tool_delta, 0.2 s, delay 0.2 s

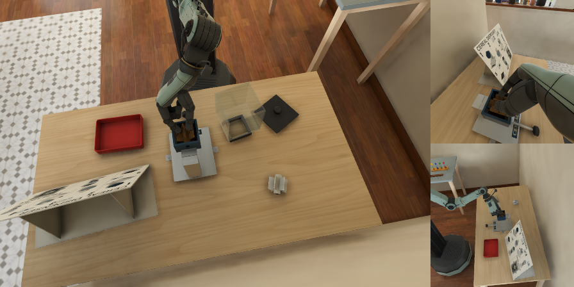R -114 632 326, 19 86 -47, -98 12 -17, 3, tips 20 40 149, 21 72 150, 8 52 89, -13 49 80. Base. Camera 1679, -2 92 39, 100 3 0

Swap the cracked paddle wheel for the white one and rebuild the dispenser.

R489503518499500500497t500505500i500494500m499500500r500500500 B500500500
